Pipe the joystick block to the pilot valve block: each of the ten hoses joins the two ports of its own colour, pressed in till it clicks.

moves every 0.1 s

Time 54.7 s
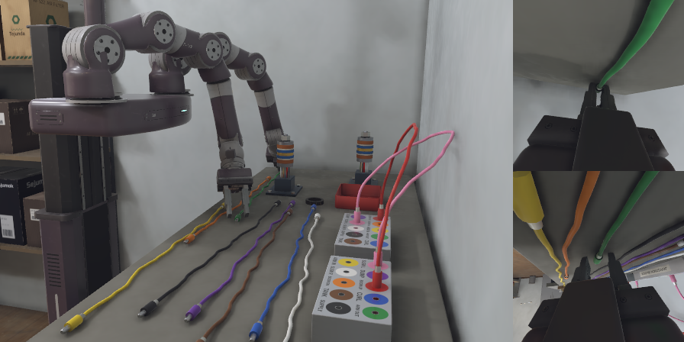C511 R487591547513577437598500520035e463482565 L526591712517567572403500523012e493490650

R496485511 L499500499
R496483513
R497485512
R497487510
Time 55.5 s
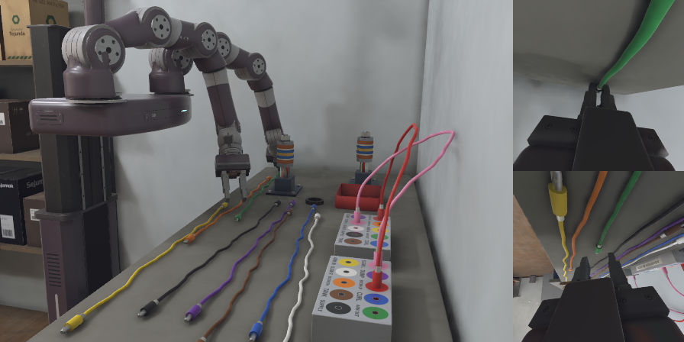C511 R486583554513577437598500520035e460475567 L526591712517567572403500523012e493490650

R500499499
hold
hold
hold
R500505495500497500500
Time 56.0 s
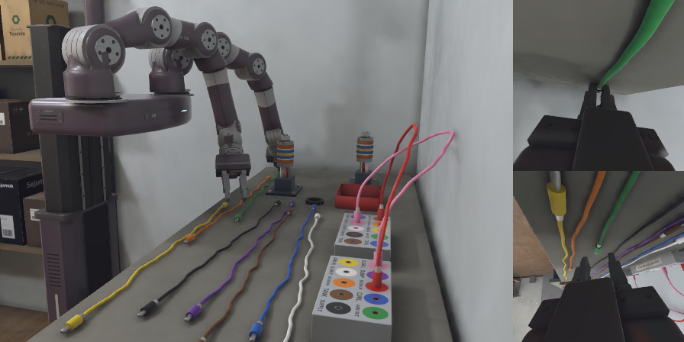C511 R486583554513576437598500520035e460475567 L526591712517567572403500523012e493490650

R502510491500494500500
R503514487500493500500
R503515486500493500500
R503514487500495500500
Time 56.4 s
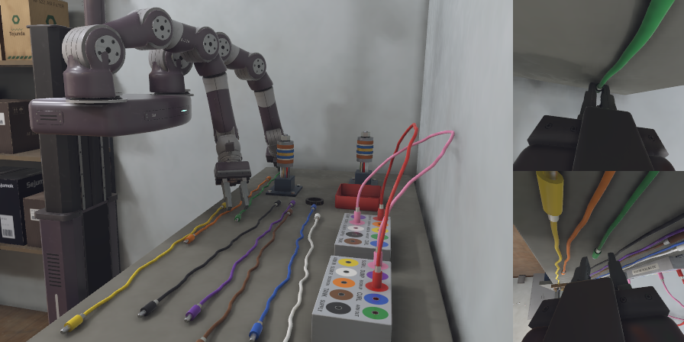C511 R487588550519577438596500529035e461478566 L526591712517567572403500523012e493490650

R502512489500497500500
R502509493
R501507495
R500504497
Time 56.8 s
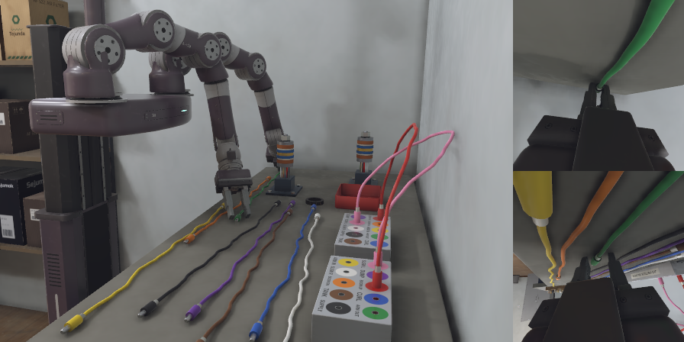C511 R488592547520576439595500531035e462482565 L526591712517567572403500523012e493490650

hold
R499502498500500500465
hold
hold
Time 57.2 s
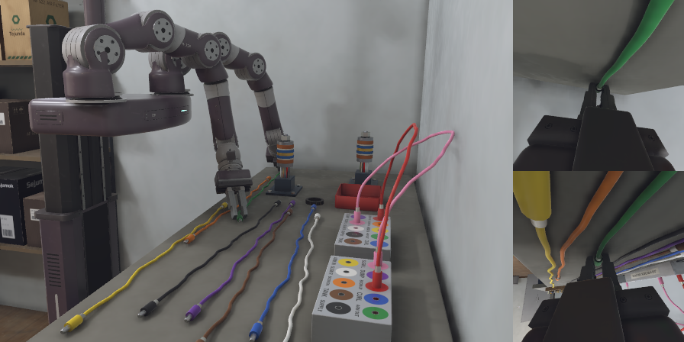C511 R489592547520576439595500531014e462482565 L526591712518567572403500523012e493490650

hold
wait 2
R498500497
R498499497500500501522
hold
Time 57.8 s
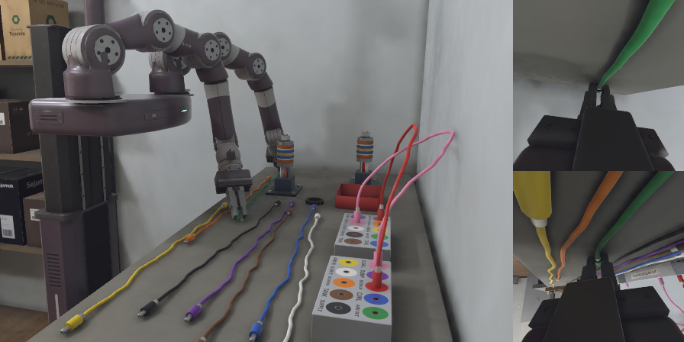C511 R488592546520577439595500531024e462482565 L526591712517567572403500523012e493490650

R500499499500500500500
hold
R499498500
R497495503
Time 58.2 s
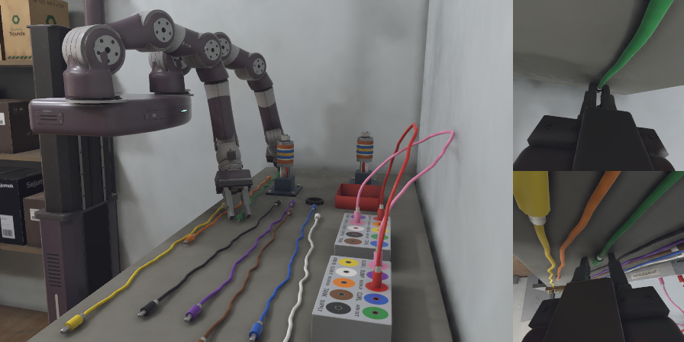C511 R488592546520577439595500531036e462482565 L526591712517567572403500523012e493490650

R496490507
R495486511
R495483513
R495484511
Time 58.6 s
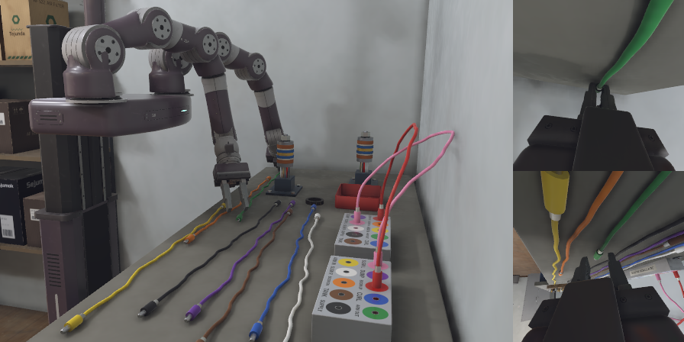C511 R487587550520577439595500531036e460477567 L526591712517567572403500523012e493490650

R496487509
R497492506
R498494504
hold
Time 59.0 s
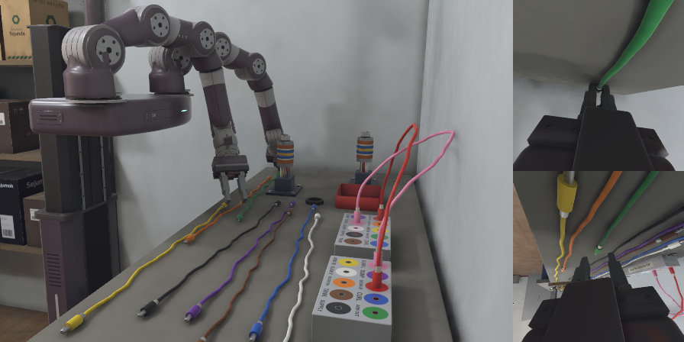C511 R486583554520576439595500531036e458474568 L526591712517567572403500523012e493490650

hold
hold
R501505496
R503510492500499500500
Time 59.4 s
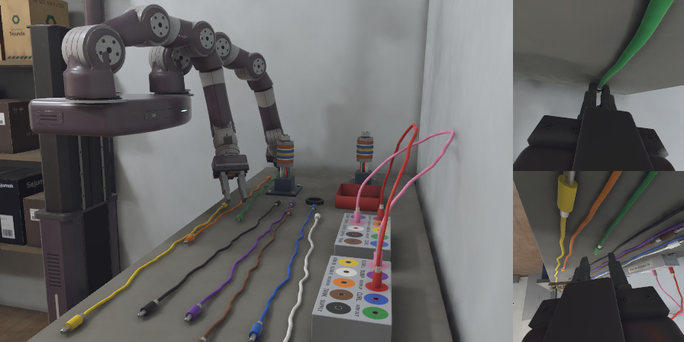C511 R486584553520576439595500531036e459475568 L526591712517567572403500523012e493490650

R504513488
R505514488
R504514489
R503511490
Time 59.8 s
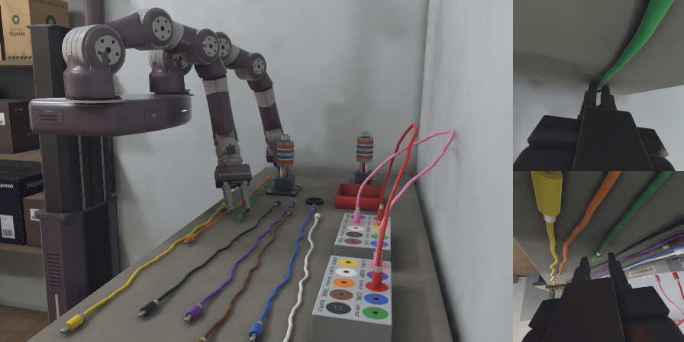C511 R488590549520576439595500532036e461480566 L526591712517567572403500523012e493490650

R502509492
R501507495
R500504497
hold
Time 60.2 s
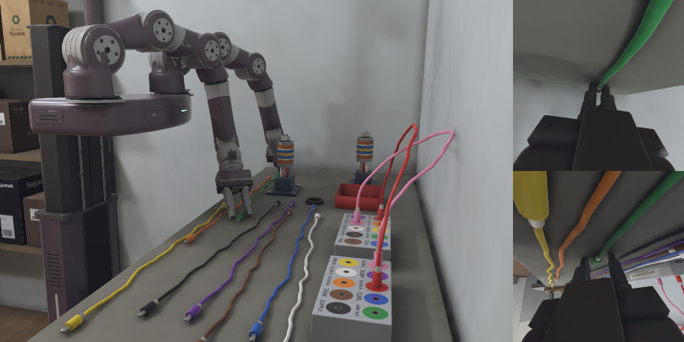C511 R489592547521576439595500532035e462482565 L526591712518567572403501523012e493490650

R499502498500499500465
hold
hold
hold
hold
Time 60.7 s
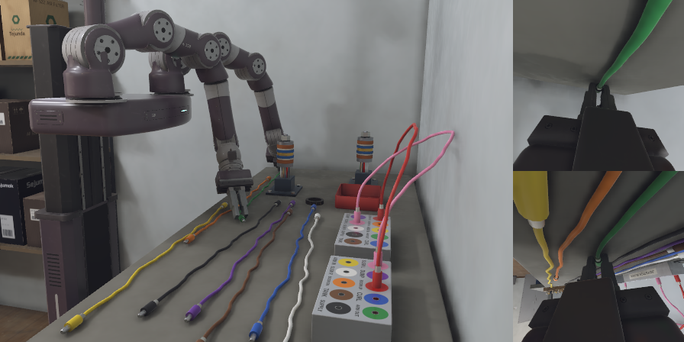C511 R489592547522576439594500533013e462482565 L526591712518567572403500523012e493490650

hold
R498500497
R498499497500500501522
hold
hold
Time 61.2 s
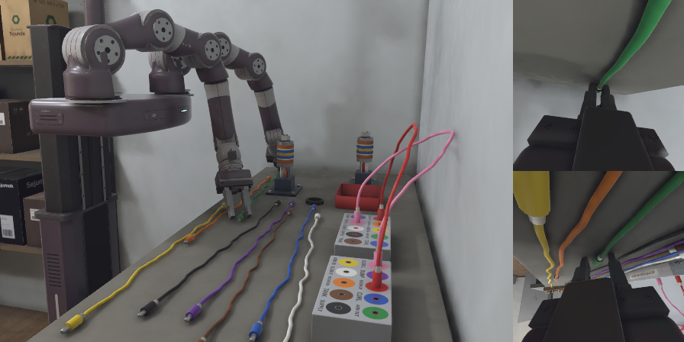C511 R489592546521577439594501533035e462482565 L526591712517567572403500523012e493490650

hold
R499498500
R498495503
R497490507
R495486511
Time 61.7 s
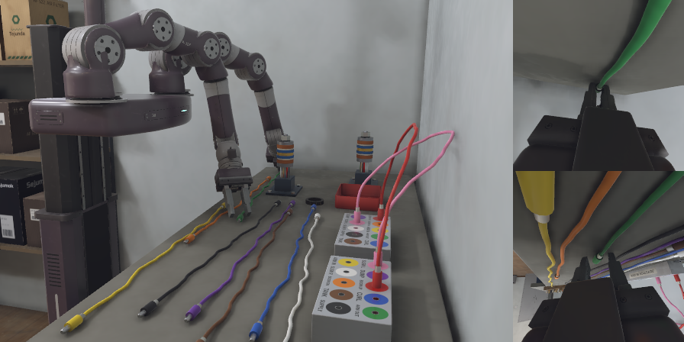C511 R489590548521577439594500533035e462480566 L526591712517567572403500523012e493490650

R494483513
R495484511
R496487509
R497492506
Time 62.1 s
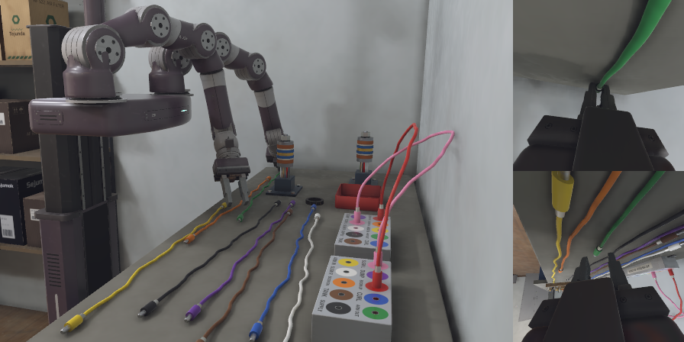C511 R487584553521577439594500533035e459475567 L526591712518567572403500523012e493490650

R498494504
hold
R499499500
hold
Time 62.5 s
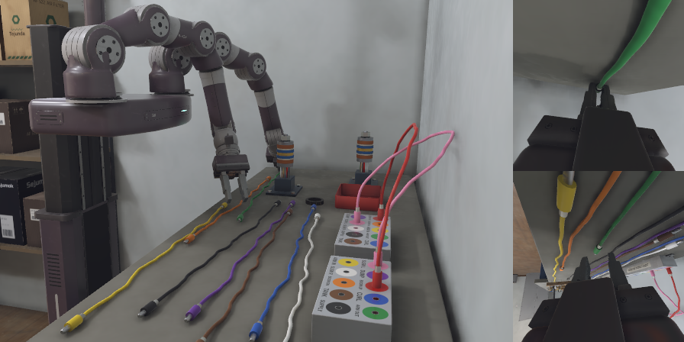C511 R487583554521576439594500533035e458474568 L526591712517567572403500523012e493490650

hold
R500504495
R502509491501501500500
R504512488
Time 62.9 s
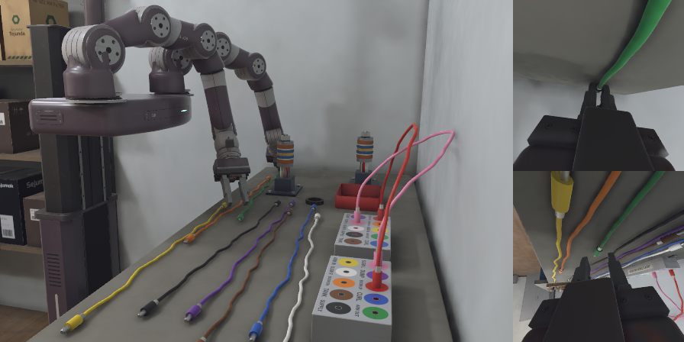C511 R487586552520577439595500532035e459476567 L526591712517567572403500523012e493490650

R505513487500501499500
R504513487
R503512489
R501509492
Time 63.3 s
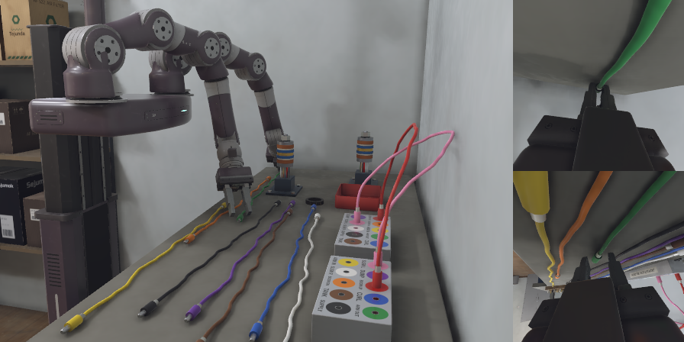C511 R489591547520577439595500532035e462480565 L526591712517567572403500523012e493490650

R500507494
R500504497
hold
hold
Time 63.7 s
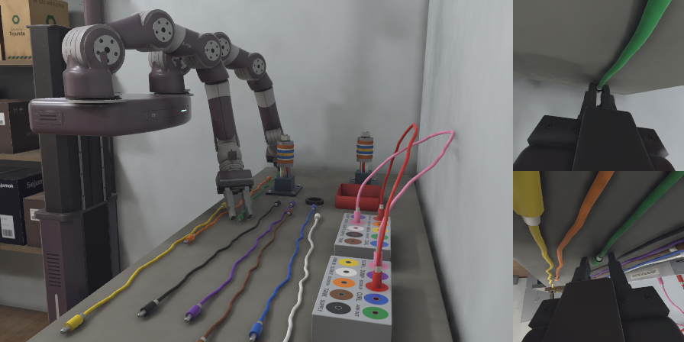C511 R489592546520577439595500531035e463482565 L526591712518567572403501523012e493490650

R499501499501500500465
hold
hold
hold
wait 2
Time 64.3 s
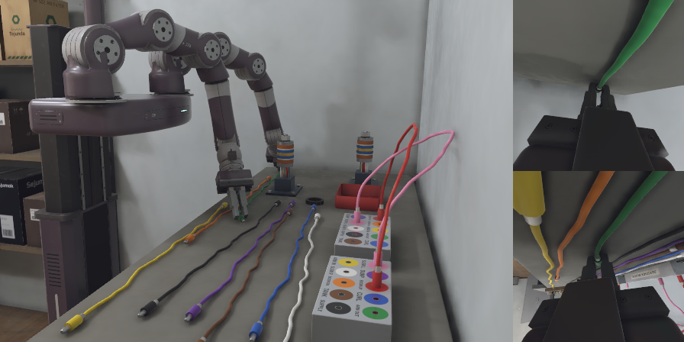C511 R489592546520577439595500531013e463482564 L526591712518567572403500523012e493490650

R500493499 L499492499
R500484500 L499483498
R499472500501501499500 L499470499499499500500
R497462500501502498500 L498461498499499501500
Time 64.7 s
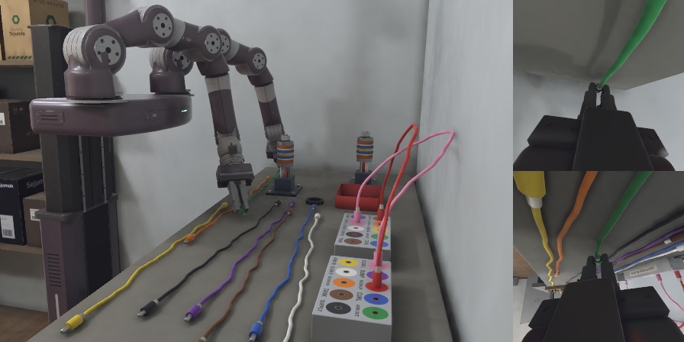C511 R490586547521578440595499531013e462475564 L526586712517568572403500523012e493483650

R496453501502503498500 L497451497498499501500
R497447502502504498500 L497446496497498501500
R497445502503505497500e491451491 L497444495496498501500e496471497
R497445502503505497500 L498443495496498502500
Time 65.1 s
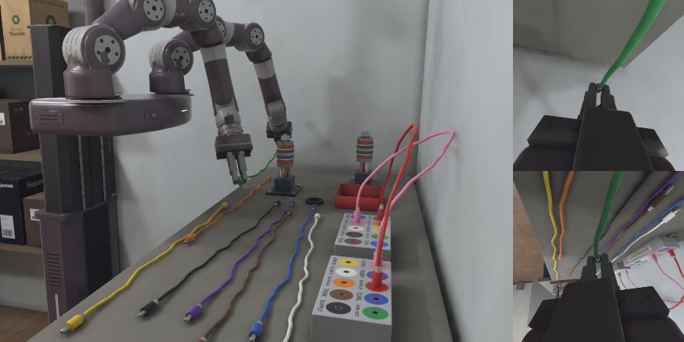C511 R489565548521579443596494526013e459455560 L525565710515570569402500521012e491464647

R497445502503505497500 L497442494495498501500
R497445501504506496500 L497443493495497501500
R498445498506507495500 L497444489494497502500
R499447494507509494500 L498446483493496502500
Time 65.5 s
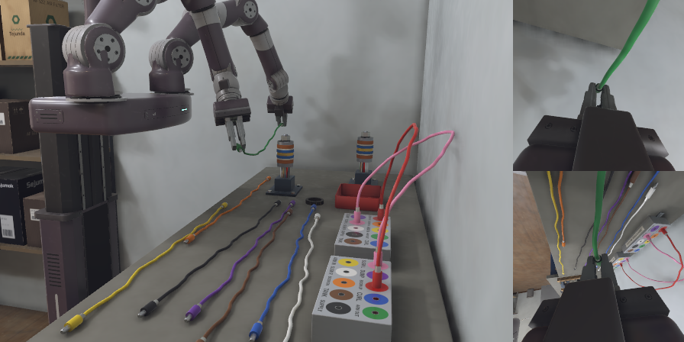C511 R489543549521582447597486518013e452435552 L525542708511576565402499517012e486443641

R501452488508511492500 L500451475491495502500
R502459483509512491500 L501458469490494502500
R503468479510513491500 L501468463489494502500
R504477477511513490500 L501477461488494502500
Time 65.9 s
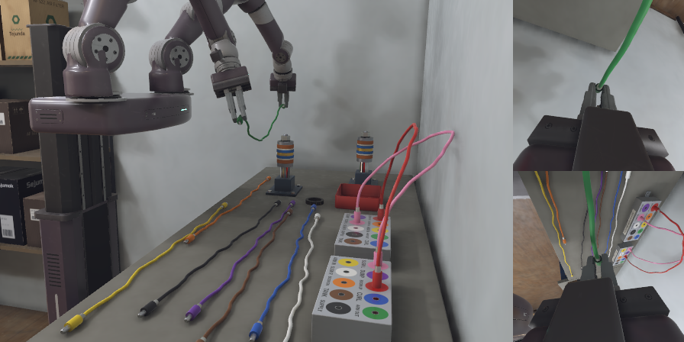C511 R490525543523586455596473499013e444421538 L525525696504584555400499510013e482429633

R504484475511513490500 L503484459487493502500
R504489474510513490500 L503489458487493501500
R505493473510513490500 L503494457488493500500
R505496471510513490500 L503496456488493500500
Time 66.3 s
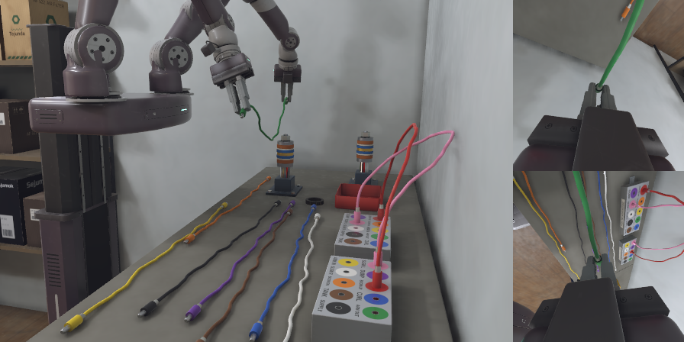C511 R492520532528589464589462476013e439415527 L527520679498592540400498500013e481425626

R504497469510513490500 L503498453488493500500
R504497468511512489500 L502498451488493499500
R504498467511512489500 L501498449488493499500
R502498465510513490500 L501498447487493499500
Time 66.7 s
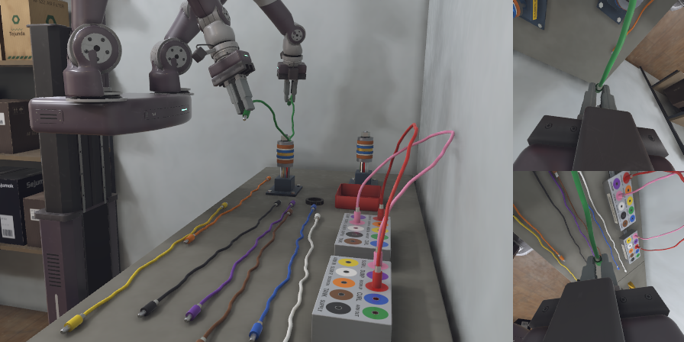C511 R495520519535590473577456453013e435412517 L528520660496597525401498490013e481422621

R502498463510513491500 L501498445487493498500
R502497462510513490500 L500498443487492498500
R501498460510513490500 L499498441487492498500
R500498459510513490500 L499498440488493498500
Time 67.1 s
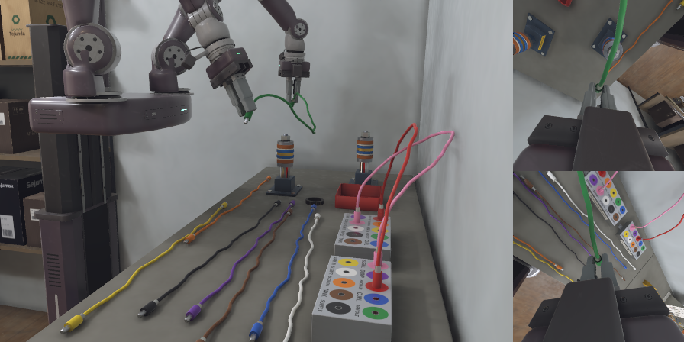C511 R496519503542589480560456433013e429413509 L529520637496600508402498479013e479419614

R499498459510512491500e489503487 L499498440488493497500e497497490
R499497458509512492500 L498498439488493497500e492495483
R498498458509512492500 L498498439488494497500e491495483
R498498458509512492500 L498498440488494497500e492495484
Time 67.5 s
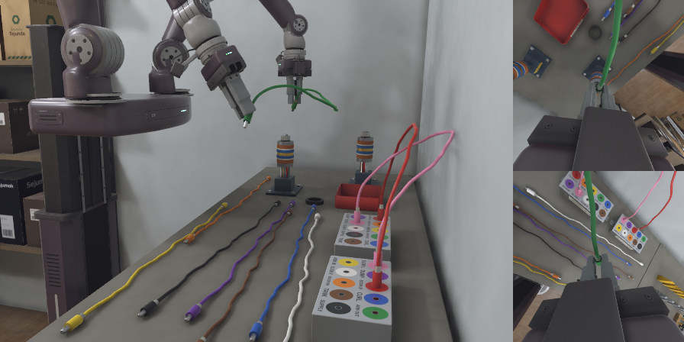C511 R496519486549586486542462418013e425415504 L529520612500600492404498471012e477417606

R498498459508511492500 L497498440488494497500e495494484
R498499459508511493500 L497498440489494497500
R499500458508511494500e510503482 L499499440489494497500
R500502458508511494500e516501476 L500501441489494496500e500499491
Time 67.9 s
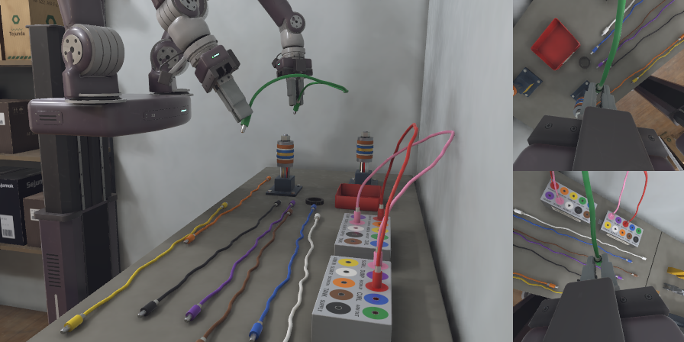C511 R496519470555583489525471408013e426417498 L529520588506597478407497462012e475415599

R502503458507511494500e518501472 L502502441489494496500e500503483
R503505458507510494500 L502504441489495497500e502505482
R504507458507510494500 L503505442490495497500e505507481
R505508458507510495500 L505507443490495497500e508508479
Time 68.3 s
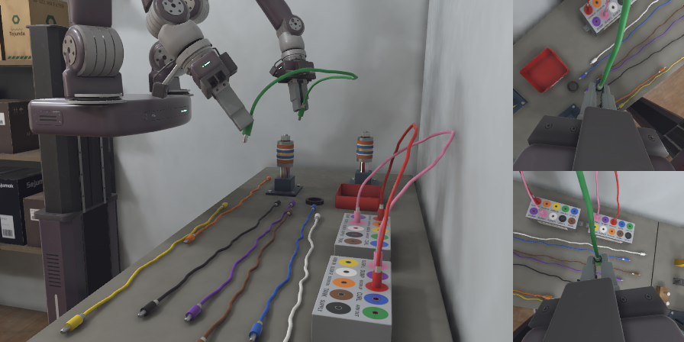C511 R497522452560579490508481402013e433419486 L530522563512593466411496455012e476417592

R507511458506509496500 L507509444490496497500e512511477
R510514459505509496500 L509511446491496497500e514514476
R513517460505508496500 L512515447492496498500e516518474
R515520461505508497500 L514518448493496498500e518522473
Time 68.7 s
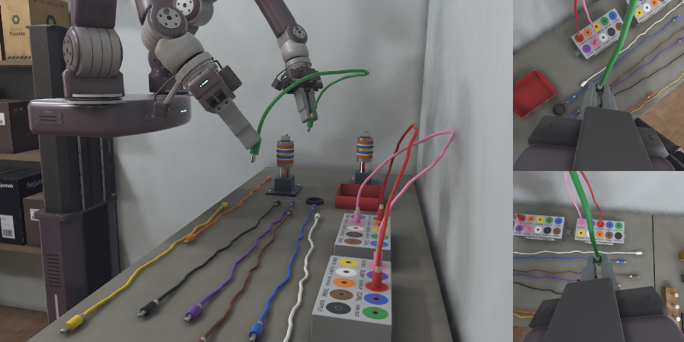C511 R501528435563577490495491401013e439426472 L534528540518588457413493451012e482423581

R517523464504507499500 L517520451494497499500e520526472
R519526465503506500500 L518522454495498499500e520530472
R521527467503505499500 L519524456495498499500e520533473
R523528468502504499500 L520525456495498499500
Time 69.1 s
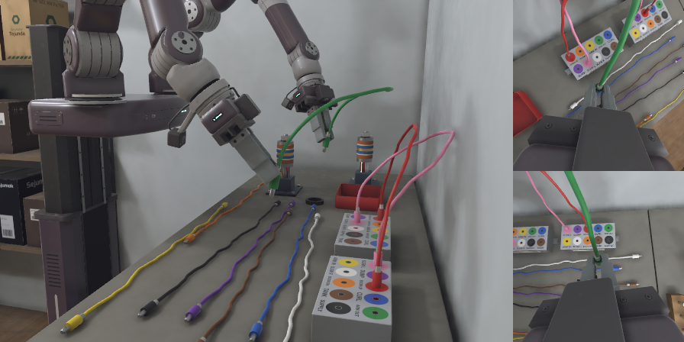C511 R509539420563577490487498401013e447438459 L542538521520585452415490448012e491435570

R525528470502504499500 L521526456496498499500
R527528472501504498500 L522527457496498499500
R530528475500504497500 L523527459496498497500
R533529479500503497500 L523528460496498496500
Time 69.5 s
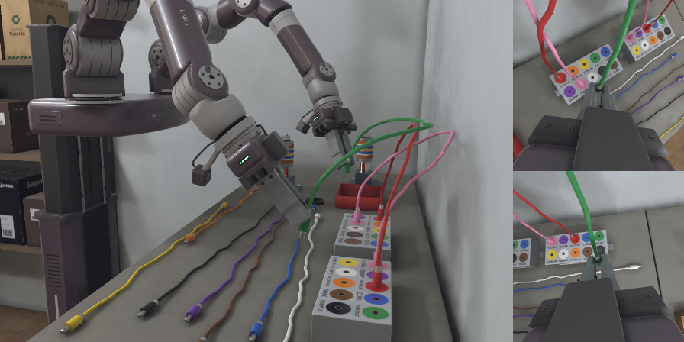C511 R520552408564576489482501402013e454454451 L551550502522583449416489446013e497452559

R537531485499502495500 L523529461496499495500
R540532489498501493500 L523531463497500493500
R537531493497500492500 L520530469497500491500
R530528496496500491500 L517528477497499491500
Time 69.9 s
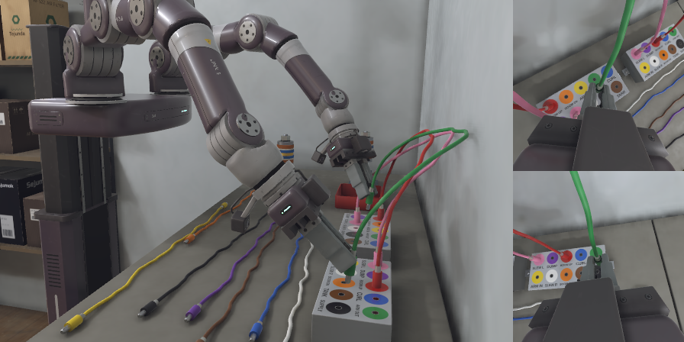C511 R535566403569572488481502402013e462475448 L561564487529579446416494446012e500474552

R520522498496500491500 L511522485497500492500
R512516500497500493500 L506515491497500493500
R506509502 L502508496
L499502500499500498500
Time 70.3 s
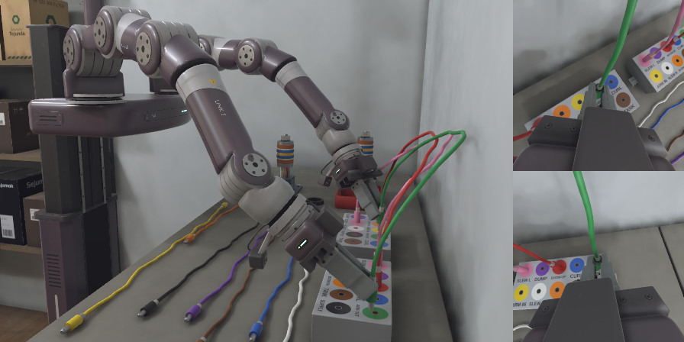C511 R541573401575564486480501402013e463488448 L565572482536575444416500446012e500487550

hold
hold
hold
hold
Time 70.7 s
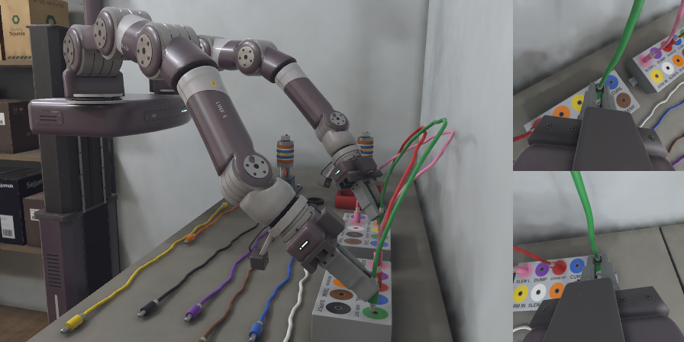C511 R542574402575564485480501402013e463488448 L565572482536574444416500446012e499487550

R499498503
R499498504
R499498504
hold
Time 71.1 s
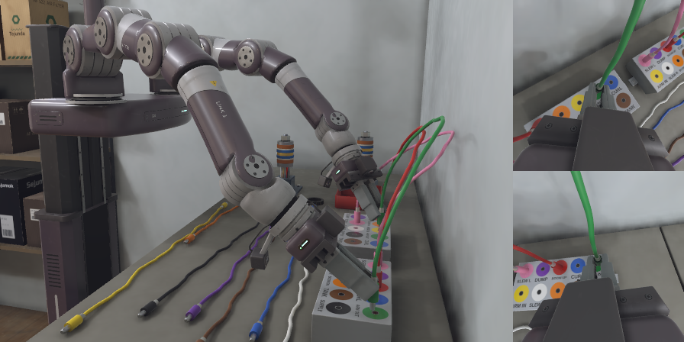C511 R542573402575564485481500402013e463488448 L565572482536574444416500446012e499487549

hold
hold
hold
hold
R500499504 L499500503
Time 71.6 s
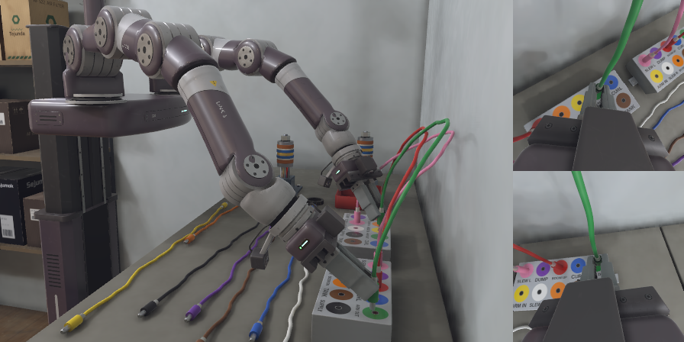C511 R542574402575564485481501402013e463488448 L565572482536574444416500446012e499487549

R502499505501500499500 L499502503
R503500506 L499503503
R503500505501500499500 L498503503
R502500504 L498503503
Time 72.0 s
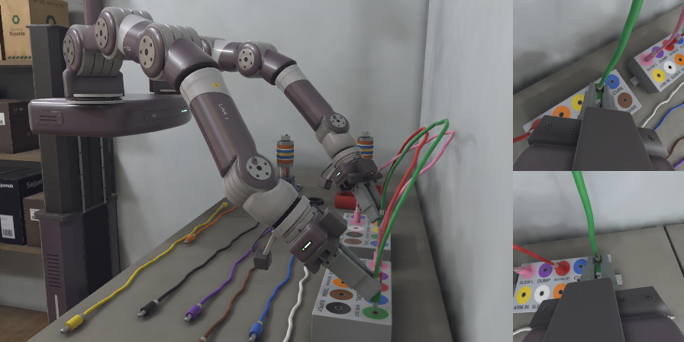C511 R543574404576564486480502402013e464489449 L565573483536574444416500446012e500488550

R500500503 L498503502500500500500
R499501502 L498503502
R499502502 L498503502
R499503502 L498503502
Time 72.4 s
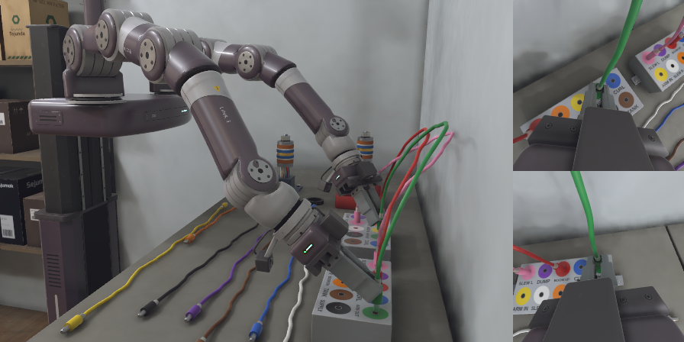C511 R544575404576564486480502402013e464490449 L565575483536575444416500446012e499490550

R499503502 L498503502
R499502502 L499503502
R498502502 L499503502
hold
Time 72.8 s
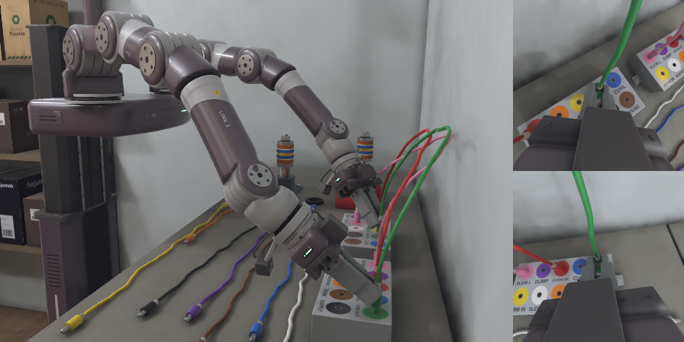C511 R544576404576563486480502402013e464492449 L565576482536575444416500446012e499492550

hold
hold
R498505503501500502500 L498505503501500501500
R498509503501500503500 L498509504
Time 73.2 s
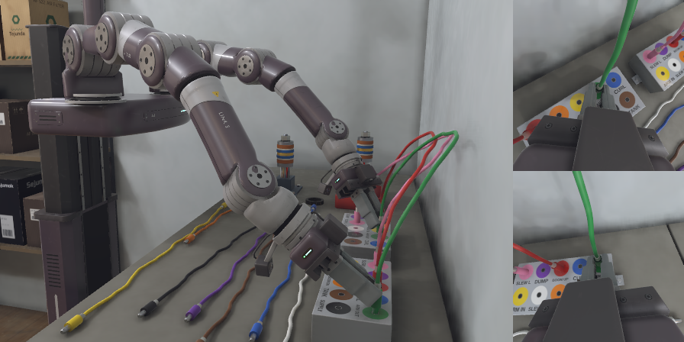C511 R544577404576563486481502402013e464493449 L565576482536575444416500446012e499492550

R498511504 L497512504502499501500
R497512504501500503500 L497514504503499502500
R497514504 L497514504
R497516504 L496516504
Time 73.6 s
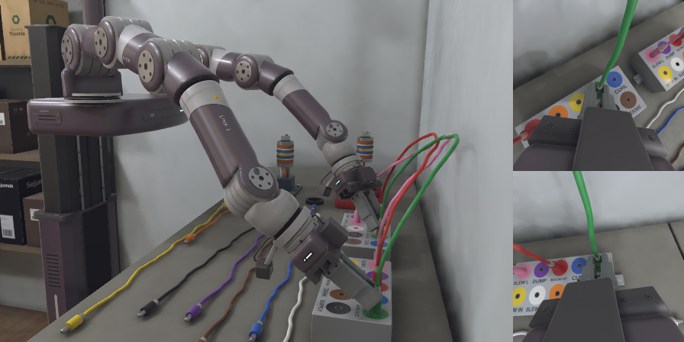C511 R544578404576564486481502402013e464495449 L565578482536575445416500446012e499496550

R497516504 L496517505
R497516504502501505500
L496517505
R498516504
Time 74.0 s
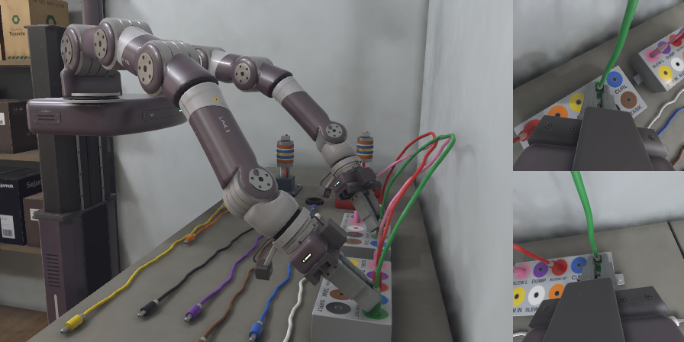C511 R543579404576564486480502402013e464496449 L565578482537575444416500446013e499497550

hold
hold
hold
R498505503501500501500 L497506503501501501500
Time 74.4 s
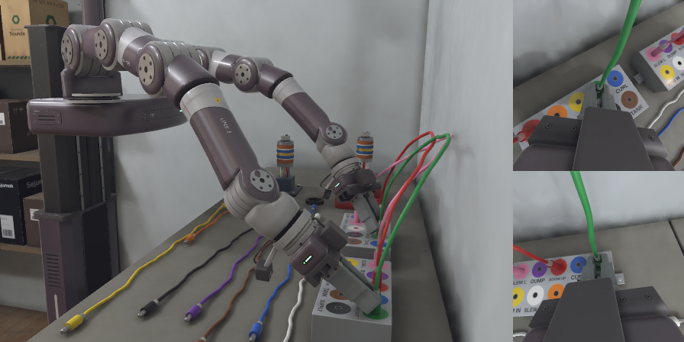C511 R543579404575565486480502402013e464496449 L565579483536575445416500445012e499498550

R499500502500500500510 L498500502500501500510
R499499502500499500506 L499499501500500500507
R499498502 L499497501
hold
